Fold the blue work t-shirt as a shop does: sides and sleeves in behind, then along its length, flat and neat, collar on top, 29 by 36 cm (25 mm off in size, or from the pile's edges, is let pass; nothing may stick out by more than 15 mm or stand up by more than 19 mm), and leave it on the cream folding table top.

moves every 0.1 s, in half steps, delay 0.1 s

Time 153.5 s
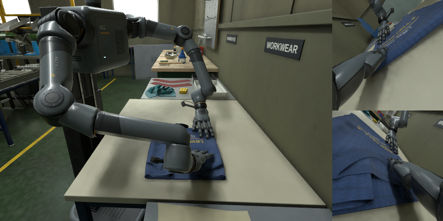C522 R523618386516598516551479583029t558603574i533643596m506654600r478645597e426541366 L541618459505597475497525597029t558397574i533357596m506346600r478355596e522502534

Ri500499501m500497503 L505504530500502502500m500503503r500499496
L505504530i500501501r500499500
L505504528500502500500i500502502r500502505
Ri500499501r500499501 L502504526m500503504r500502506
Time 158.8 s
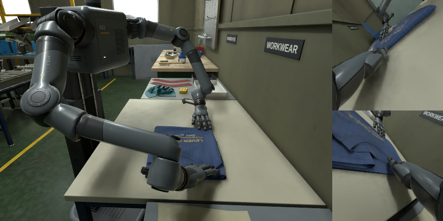C522 R521618367521597512566477571027t558603574i533642598m506652601r478644597e420540364 L543619477504595469500531595028t558397574i533357596m506348600r478356597e519504544

R500498510i500502496 Li500502503m500506508
R501502506i500502496
R500508502i500501498 Lm500505507
R500510500 Lm500505506
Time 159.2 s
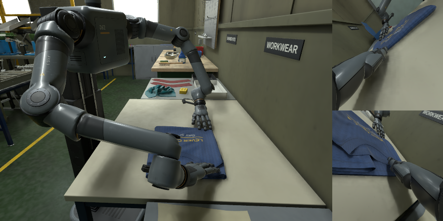C522 R521618369519597512567478571027t558603574i533642598m506652601r478644597e420540364 L543619478504595469500531595028t558397574i533357596m506347601r478356597e519504544

R502508500 Li499502503
R501506496i500502497
R500504492m500500501
R502504489i500502497
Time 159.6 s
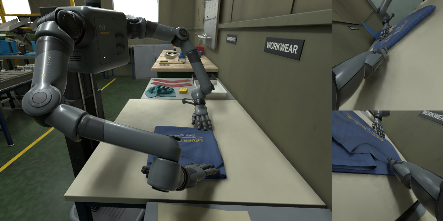C522 R521619368520597513567477571028t558603574i533642597m506653601r478644597e421540365 L543619478504595469500531595028t558397574i533357597m506347601r478356597e519504545

R502502489i500502496m500500501
R502502489i500502496
R502502489i500502494
R502502491i500503493m500499502 Li499503502
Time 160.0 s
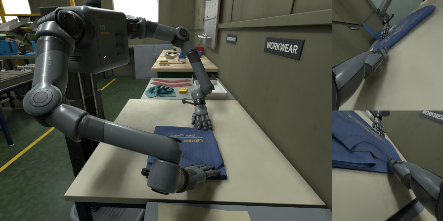C522 R521619366520597513567477571029t558603574i533644596m506654600r478644597e421540365 L543619478504595469500531595028t558397574i533357597m506347601r478356597e519504545

R502502493i500502494
Ri500499500m500499500
R500502500i500498504m500501499
Ri500498505m500501498
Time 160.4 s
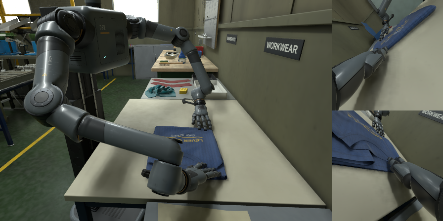C522 R521619365520597513567477571029t558603574i534645591m506653602r478644597e422540365 L543619478504595469500531595028t558397574i533358597m506347602r478356597e519504545

Ri500498504 Lm500505505
Ri500498504m500501497
Rm500501497
Rm500501497 Li500501503
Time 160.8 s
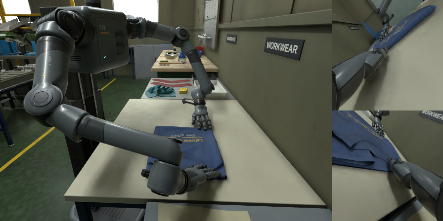C522 R521619365520597513567477571028t558603574i533644595m506653602r478644597e422540365 L543619478504595469500531595028t558397574i533358597m506347601r478356597e519504545

Ri500498502m500501496
hold
Rm500502495
Rm500500499 Li500502502
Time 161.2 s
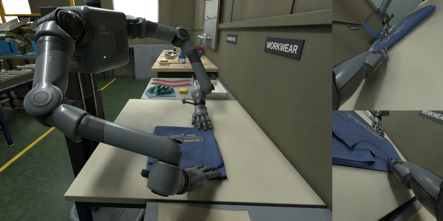C522 R521619365520597513567477571028t558603574i533643596m506654599r478644597e422540365 L543619478504595469500531595028t558397574i533357597m506347601r478356597e519504545

Rm500498504 Li500501501
Rm500498504 Li500501501
Ri500498502m500498504 Li500502501
Rm500500501 Li500502500
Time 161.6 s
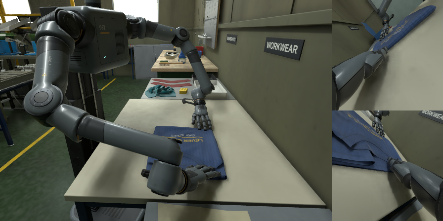C522 R521619365520597513567477571028t558603574i533643596m506653601r478644597e422540365 L543619478504595469500531595028t558397574i533358598m506347601r478356597e519504545

R502494500 L500500500
R500478498i500498502e492484485 L500484502506500501500i500500498
R500464498499500502500 L501470504506500501500
R500458500i500501500 L499462504506500501500
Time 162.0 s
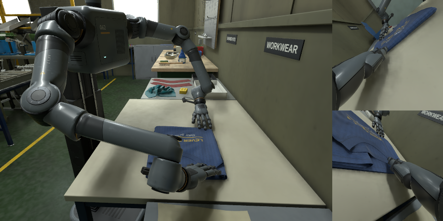C522 R521616365519597512567478571027t558603574i533641598m506653601r478644597e421539363 L543617478504595470500530596026t558397574i533359597m506350604r478356597e519502545

R500460502498500500500i500501499 L497464505506500501500i500499500m500499499
R500466500498500500500i500501499 L497468505m500496496
R499474502500498502500i500501498 L493476504502500501500i500500501
R494480510500492502500i500502497 L483480506502500501500m500497497
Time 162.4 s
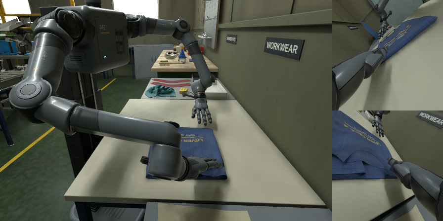C522 R521608365518598511567479571027t558603574i533641599m506653601r478644597e418535360 L543610479504596474500526596027t558397574i533357596m506349603r478356597e519493547

R488482517500488500500 L469482509502500501500
R480484529500488500500 L449484512502500501500
R472484540500488500500 L435484513502500501500e486478528
R467486549500488502500 L426488516502500501500
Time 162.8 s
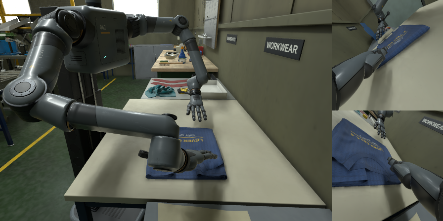C522 R518604370517598513561480576027t558603574i533641599m506653601r478644597e416533359 L534606482503597476499524597028t558397574i533358597m506347601r478356597e518488551

R464488554502488501500 L425490514502500501500
R462492556502488501500 L431494511
R462494556500488502500 L438496509500500502500
R464496556500486502500 L446498507
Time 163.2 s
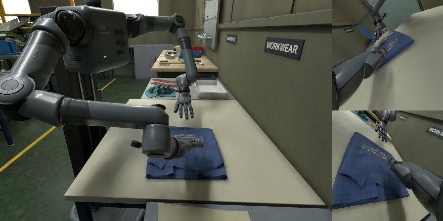C522 R510601382515598515554480581027t558603574i533641599m506653601r478644597e409532357 L519604485503597477499523597028t558397574i533358597m506347601r478356597e513486559

R465498552502486500500 L453500503502500501500
R466500547502486501500e487494497 L455502503
R468502545500486502500e493494496 L458502504500500502500
R470502544500486502500 L458502506
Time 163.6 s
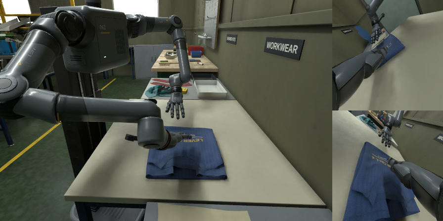C522 R502601393512598517545480587027t558603574i533641599m506653601r478644597e405531357 L508604486502598479499522598028t558397574i533358597m506347601r478356597e510488565

R470504546502486501500 L460502504500500502500
R470504544502486501500 L462502503
R468508545500486502500 L464504505
R468510545500486502500 L466506504
